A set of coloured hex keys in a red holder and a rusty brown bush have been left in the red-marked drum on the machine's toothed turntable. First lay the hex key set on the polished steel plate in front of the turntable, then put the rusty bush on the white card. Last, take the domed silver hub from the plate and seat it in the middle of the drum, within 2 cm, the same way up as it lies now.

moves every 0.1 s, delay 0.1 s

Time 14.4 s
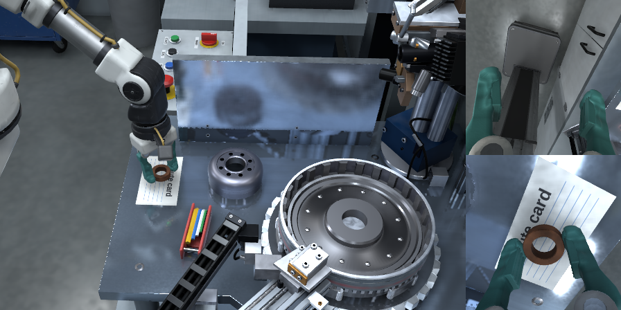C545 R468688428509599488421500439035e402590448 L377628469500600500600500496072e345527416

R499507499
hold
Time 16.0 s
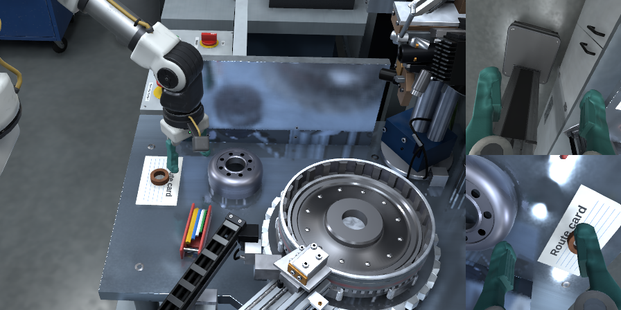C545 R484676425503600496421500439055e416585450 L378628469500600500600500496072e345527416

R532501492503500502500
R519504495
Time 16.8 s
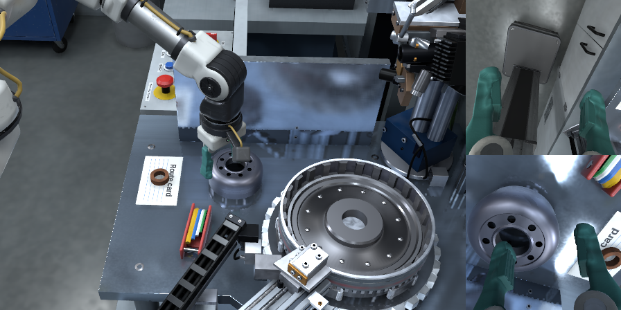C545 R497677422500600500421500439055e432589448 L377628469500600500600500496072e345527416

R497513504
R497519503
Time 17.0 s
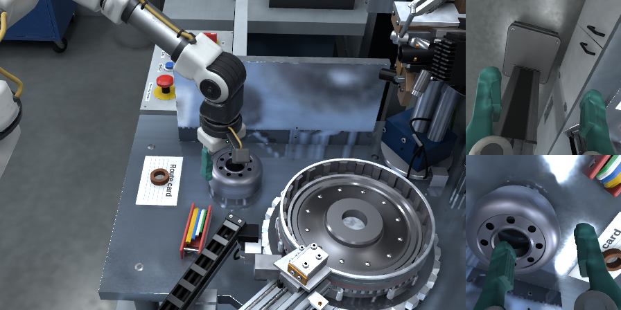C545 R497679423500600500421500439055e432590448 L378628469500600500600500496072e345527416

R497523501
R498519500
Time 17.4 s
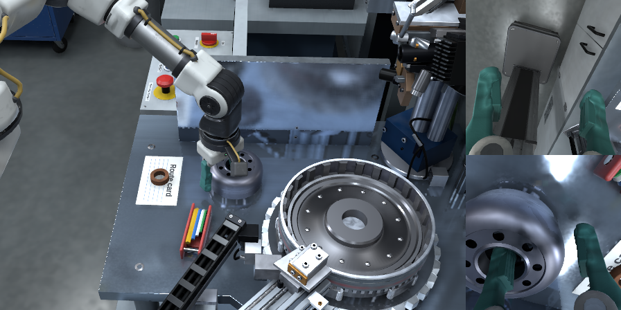C545 R496688424500600499421500439055e433594447 L378628469500600500600500496072e345527416

hold
R499499499
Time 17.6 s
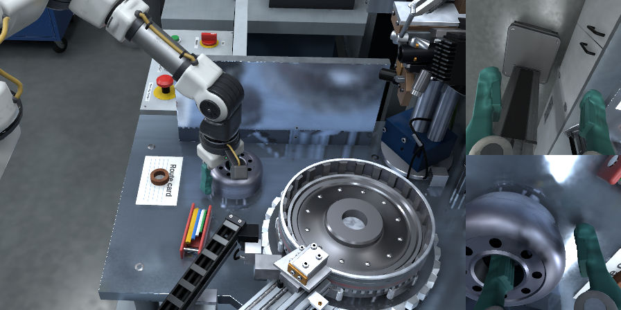C545 R496689424500600499421500439055e433595447 L378628469500600500600500496072e345527416

R499499499501500500466
hold
hold
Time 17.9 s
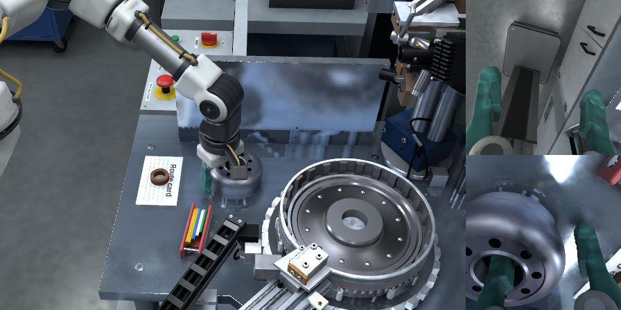C545 R496689424500600500421500439055e434595447 L378628469500600500600500496072e345527416

hold
hold
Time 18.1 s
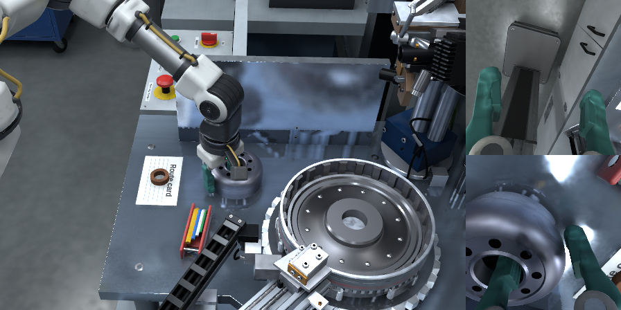C545 R496689424500600500421500439038e434595447 L378628469500600500600500496072e345527416

hold
R499498499
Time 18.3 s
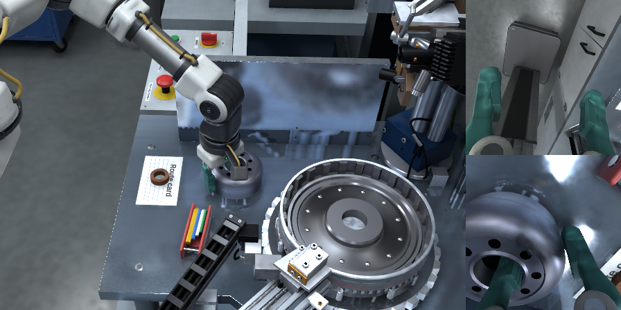C545 R496689424500600500421500439033e434595447 L378628469500600500600500496072e345527416

R499494499
R499489499
R500482498
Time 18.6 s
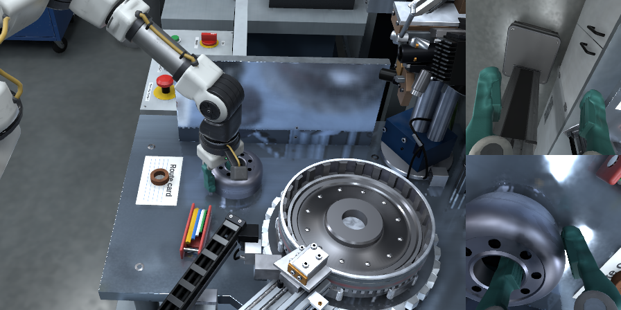C545 R496689424500600500421500439033e434595447 L378628469500600500600500496072e345527416

R501478497
R503477496
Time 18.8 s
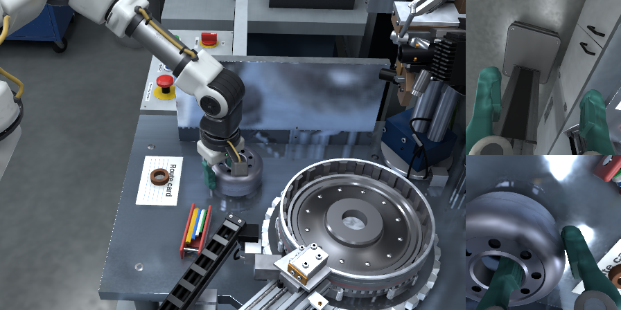C545 R496687424500600500421500439033e433593447 L378628469500600500600500496072e345527416

R505481495
R504489496
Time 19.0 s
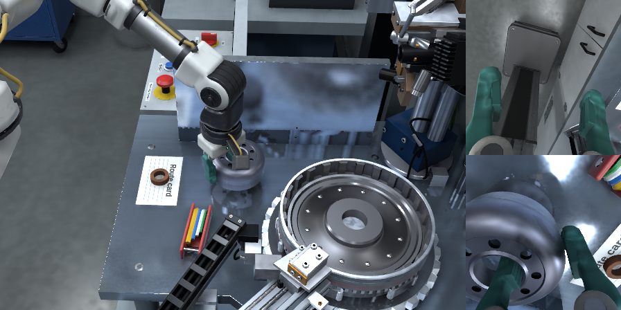C545 R497681423500600500421500439033e433591447 L378628469500600500600500496072e345527416

hold
hold
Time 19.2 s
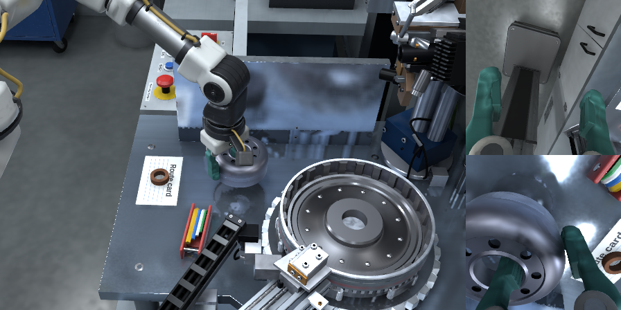C545 R498679422500600500421500439033e434590447 L378628469500600500600500496072e345527416

hold
R498497499
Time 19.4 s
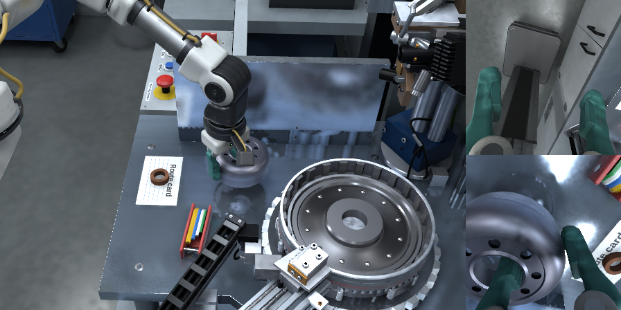C545 R498679422499600500421500439033e434590447 L378628469500600500600500496072e345527416

hold
R500493498
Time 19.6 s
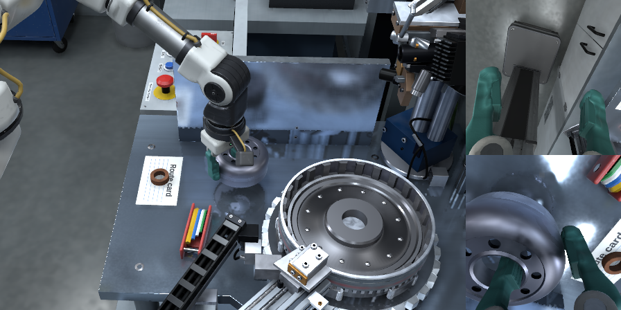C545 R498679422500600500421500439033e434590447 L378628469500600500600500496072e345527416

R503487496e500499500
R508477492
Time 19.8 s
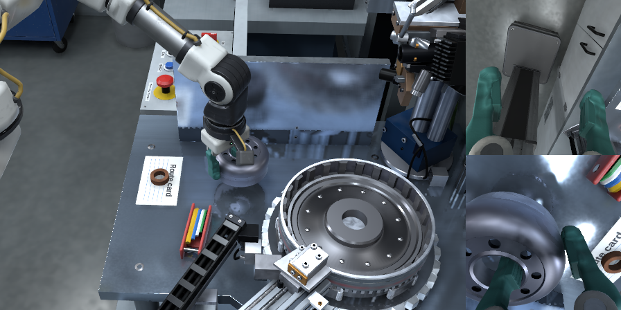C545 R499678422499600500421500439033e434589447 L378628469500600500600500496072e345527416

R513468488
R519463483
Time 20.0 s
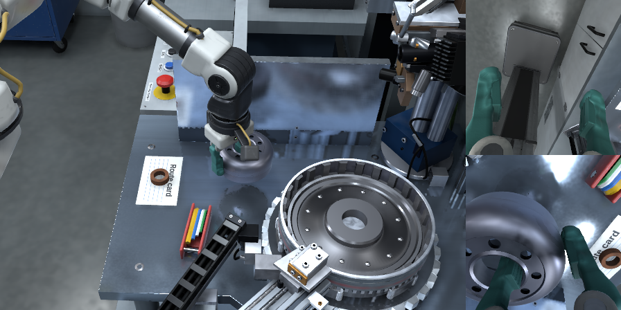C545 R501673420500600500421500439033e434589447 L378628469500600500600500496072e345527416

R526463478500500499500
R532469473
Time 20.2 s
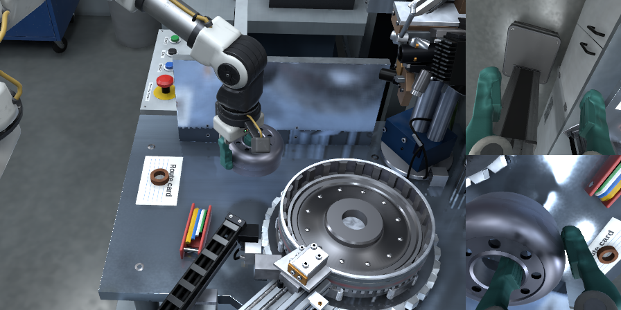C545 R505665417500600500421500439033e437586447 L378628469500600500600500496072e345527416

R537479469
R539489467
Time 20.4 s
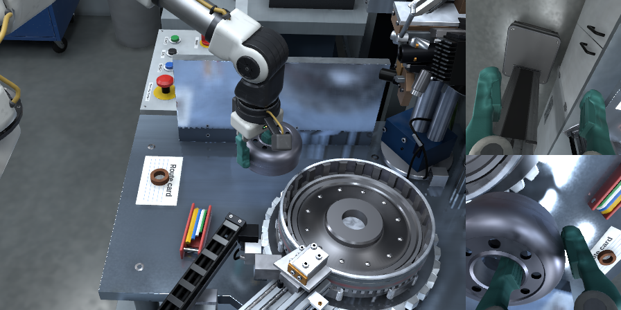C545 R511661412500600500421500439033e443584444 L378628469500600500600500496072e345527416

R540496465
R540502466
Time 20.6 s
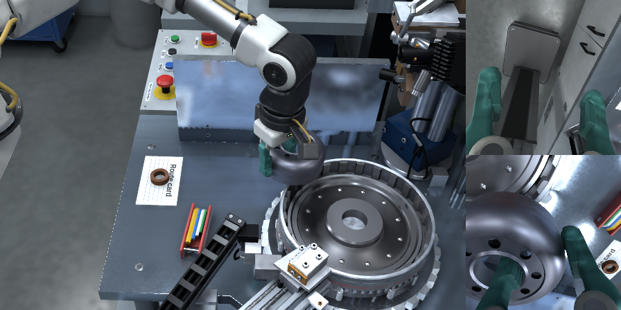C545 R519659405499600500421499439033e452584440 L378628469500600500600500496072e345527416

R539507466
R536510468
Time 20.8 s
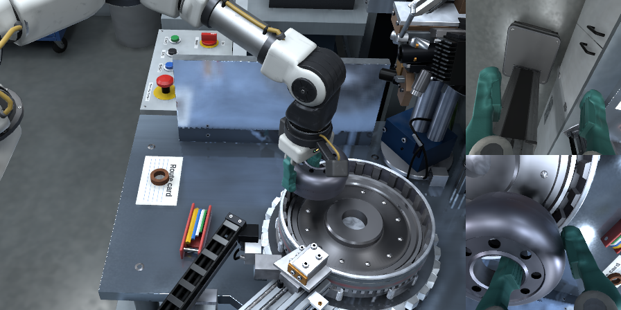C545 R531660396499600500421499439033e461586433 L378628469500600500600500496072e345527416

R533513472
R525514479
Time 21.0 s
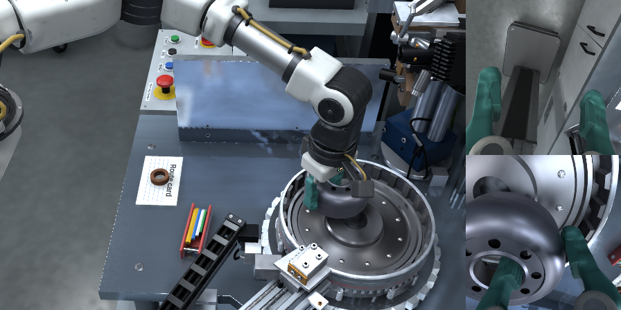C545 R537662391499600500421499439033e469589425 L378628469500600500600500496072e345527416

R515512487
R507508494
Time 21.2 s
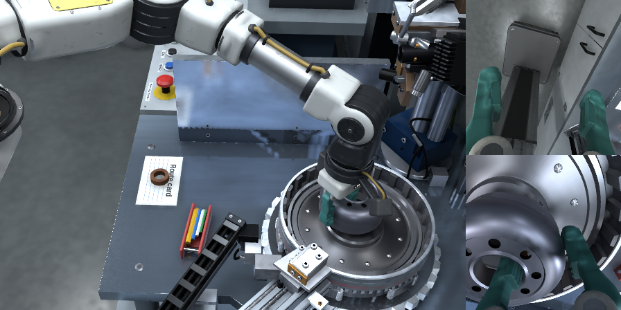C545 R543666386499600499421499439033e474592418 L378628469500600500600500496072e345527416

R502502498
R499498500
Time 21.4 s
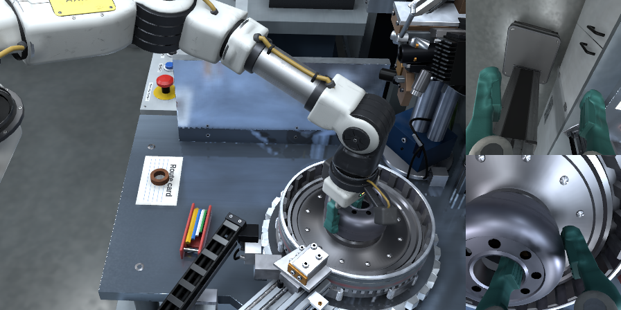C545 R545669385500600500421499439033e475594416 L378628469500600500600500496072e345527416

hold
hold
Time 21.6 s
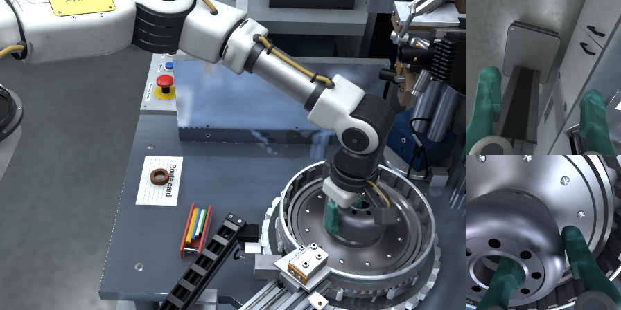C545 R545669385500600500421500439033e475594416 L378628469500600500600500496072e345527416

hold
R499501499
R499505499
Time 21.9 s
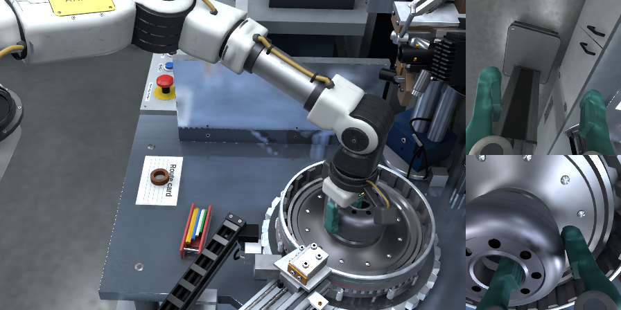C545 R545669385500600500421500439033e475594416 L378628469500600500600500496072e345527416

R498507499
R498506499
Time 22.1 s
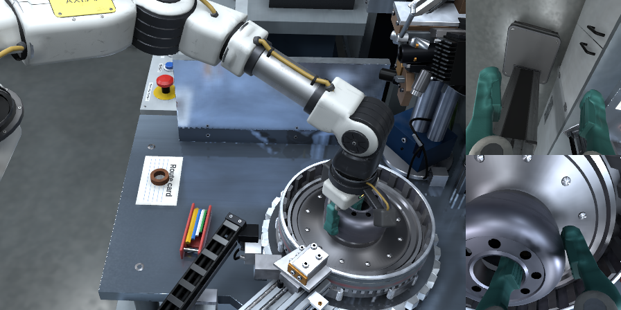C545 R545670385500600500421500439033e475595415 L378628469500600500600500496072e345527416

R499505499
R499504499
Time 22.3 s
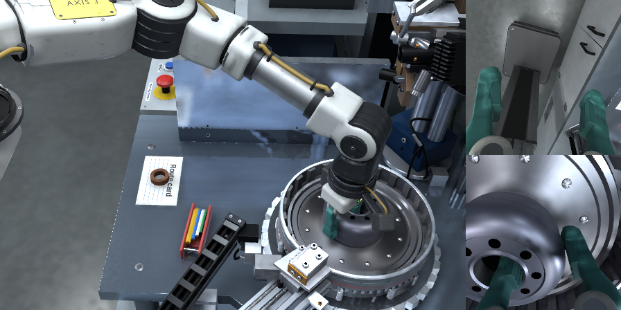C545 R545672385500600500421500439033e475596415 L378628469500600500600500496072e345527416

R499502499
hold
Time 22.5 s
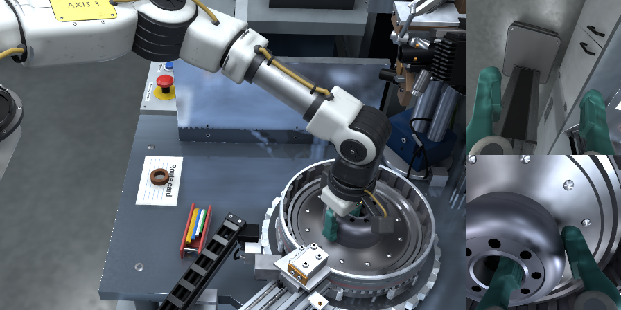C545 R545674385500600500421500439033e476597414 L378628469500600500600500496072e345527416

hold
hold
